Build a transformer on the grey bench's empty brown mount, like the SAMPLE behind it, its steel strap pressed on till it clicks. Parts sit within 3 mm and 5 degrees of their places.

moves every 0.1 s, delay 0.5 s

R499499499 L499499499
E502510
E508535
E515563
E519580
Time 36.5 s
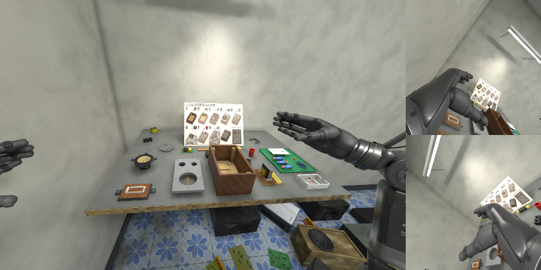C525 R556527333400494508509485599096t515488623i521606624m504606625r487607622l472604602e608609280 L421542296579506561555534424096t515512623i521394624m504394625r487393622l472396602e408624229 E473518

E518575
E512551
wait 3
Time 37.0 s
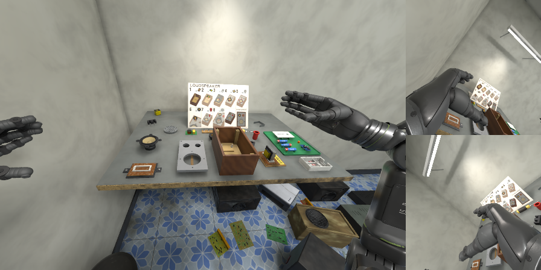C537 R561522331401494513514485598096t515488623i521606624m504606625r487607622l472604602e611604276 L424537301582506556551534421096t515512623i521394624m504394625r487393622l472396602e408619235 E476530

hold
hold
hold
B500500499
B500500492
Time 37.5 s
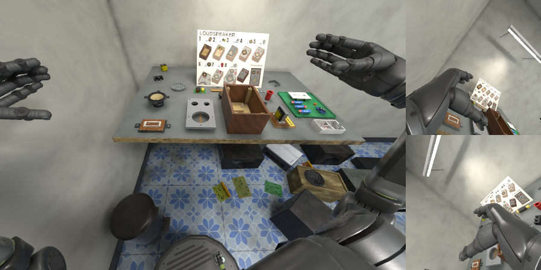C547 R565519331402494517518485597096t515488623i521606624m504606625r487607622l472604602e612600273 L427533306585506553548534419096t515512623i521394624m504394625r487393622l472396602e408615241 E478540

B500500477
B500500461
B500500448
B500500439
B500500433
B500500431
B500500434
B500500441
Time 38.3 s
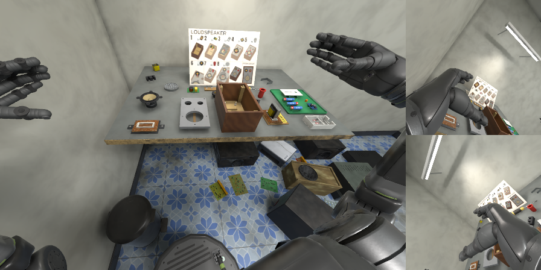C547 R565519331402494517518485597096t515488623i521606624m504606625r487607622l472604602e613600273 L427533306585506553548534419096t515512623i521394624m504394625r487393622l472396602e408615241 E478540

B500500450
B500500463
B500500478
hold
hold
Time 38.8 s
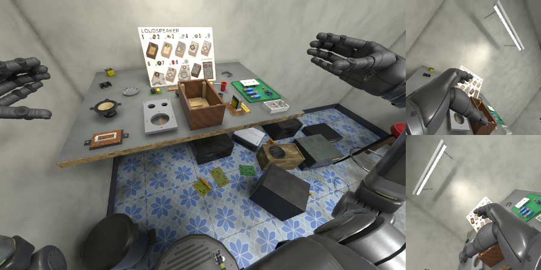C547 R565519331402494517518485597096t515488623i521606624m504606625r487607622l472604602e612600273 L427533306585506553548534419096t515512623i521394624m504394625r487393622l472396602e408615241 E478540

hold
hold
hold
R498499500500500498500
R496499501500500496500
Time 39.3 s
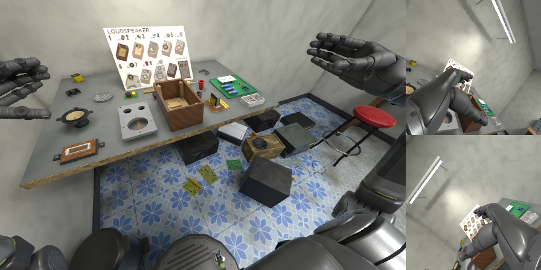C547 R565519331402494517518485597096t515488623i521606624m504606625r487607622l472604602e612600273 L427533306585506553548534419096t515512623i521394624m504394625r487393622l472396602e408615241 E478540

R492500503499501492500
R488501506499501488500
R483502508499502485500
R479502510499502483500
R477503511499502482500
R476504512499502481500
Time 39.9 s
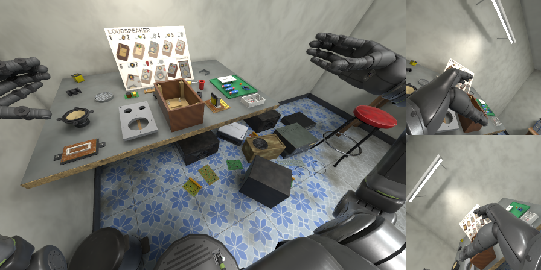C547 R565519331402497517518485597096t515488623i521606624m504606625r487607622l472604602e613599273 L427533306585506553548534419096t515512623i521394624m504394625r487393622l472396602e408615241 E478540

R477504512499503482500
R477503511499503482500
R476503511499503482500
R475504512499503482500
R474505513500503482500
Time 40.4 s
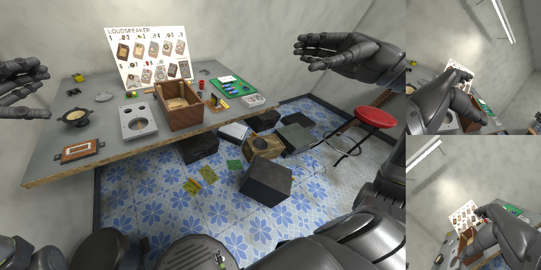C547 R557521336404522520516483597096t515488623i521606624m504606625r487607622l472604602e620587275 L427533306585506553548534419096t515512623i521394624m504394625r487393622l472396602e408615241 E478540

R474505513500503483500
R476504511500503486500
R480503509500502490500
R486502506
R492501503
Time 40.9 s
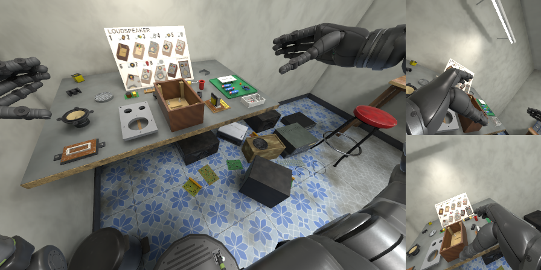C547 R546525342417551523515480597096t515488623i521606624m504606625r487607622l472604602e626566279 L427533306585506553548534419096t515512623i521394624m504394625r487393622l472396602e408615241 E478540

hold
R499499499
hold
hold
hold
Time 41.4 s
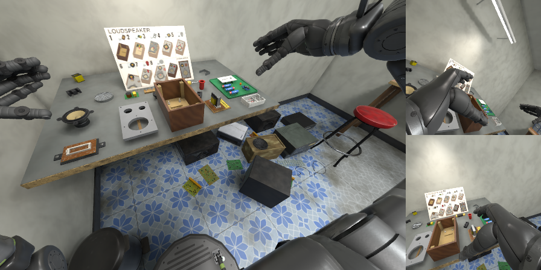C547 R536528348431567526513477596096t515488623i521606624m504606625r487607622l472604602e625545282 L427533306585506553548534419096t515512623i521394624m504394625r487393622l472396602e408615241 E478540

hold
R499498498
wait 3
B500500501
B501498506
B502496513
R499499500 B504494519
B505493525
B506491531
B507489538
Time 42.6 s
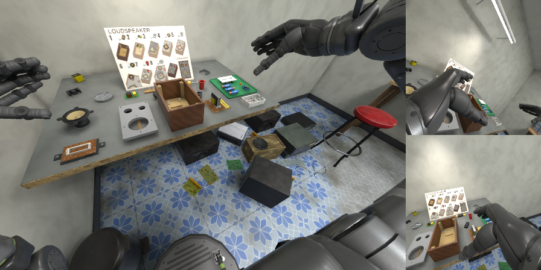C547 R535528348430567526514477596096t515488623i521606624m504606625r487607622l472604602e625545282 L427533306585506553548534419096t515512623i521394624m504394625r487393622l472396602e408615241 E478540

B508487543
B510485549
B511484554
B512483559
B512482563
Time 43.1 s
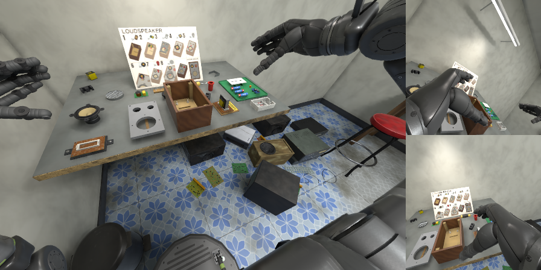C547 R535528348430567526514477596096t515488623i521606624m504606625r487607622l472604602e625545284 L427533306585506553548534419096t515512623i521394624m504394625r487393622l472396602e408615240 E478540

B513480568
B514480571
B515479574
B516478577
B517477580
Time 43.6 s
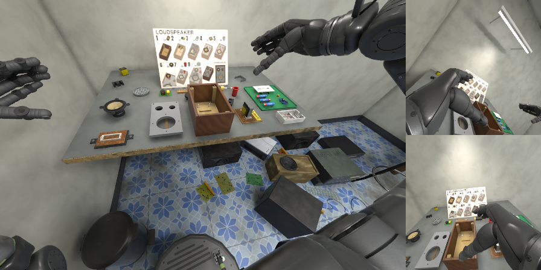C547 R535528348430567526514477596096t515488623i521606624m504606625r487607622l472604602e625545282 L427533306585506553548534419096t515512623i521394624m504394625r487393622l472396602e408615241 E478540

B517476581
B517476583
B517476584
B517476584
B517476583
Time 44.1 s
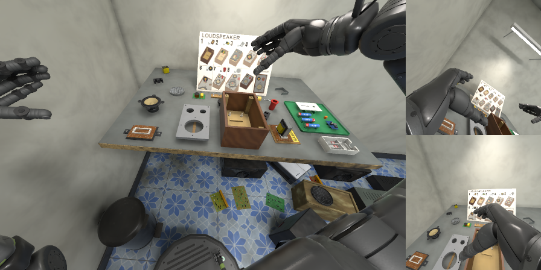C547 R535528348430567526514477596096t515488623i521606624m504606625r487607622l472604602e625545282 L427533306585506553548534419096t515512623i521394624m504394625r487393622l472396602e408615241 E478540

B516477582
B516477581
B516477581
B516478578
B516478575
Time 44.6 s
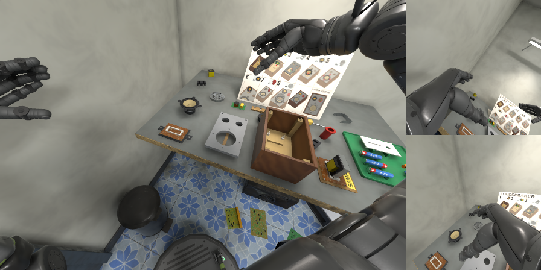C547 R535528348430567526514477596096t515488623i521606624m504606625r487607622l472604602e625545282 L427533306585506553548534419096t515512623i521394624m504394625r487393622l472396602e408615241 E478540

B515479572
B514480568
B512482564
B511483560
B511484555
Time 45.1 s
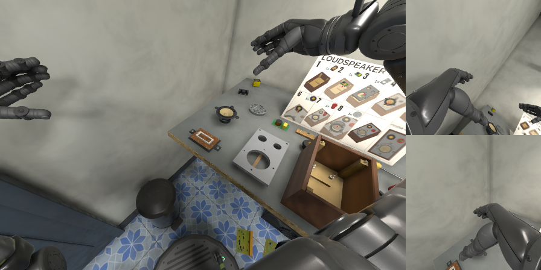C547 R535528348430567526514477596096t515488623i521606624m504606625r487607622l472604602e624545286 L427533306585506553548534419096t515512623i521394624m504394625r487393622l472396602e408615239 E478540

B510485550
B509487544
B507489538
B506490533
B505492527
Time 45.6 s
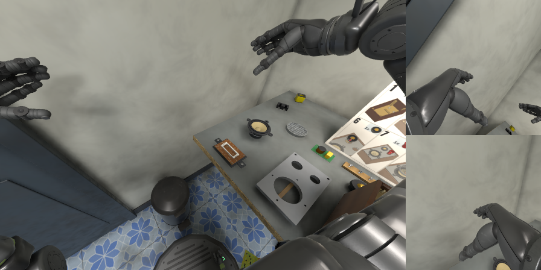C547 R535528348430567526514477596096t515488623i521606624m504606625r487607622l472604602e624545285 L427533306585506553548534419096t515512623i521394624m504394625r487393622l472396602e408615240 E478540

B504494521
B503496514
B502498508
hold
hold
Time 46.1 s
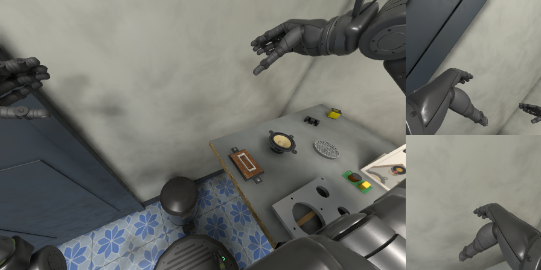C547 R535528348430567526514477596096t515488623i521606624m504606625r487607622l472604602e625545281 L427533306585506553548534419096t515512623i521394624m504394625r487393622l472396602e408615241 E478540

hold
hold
hold
hold
hold
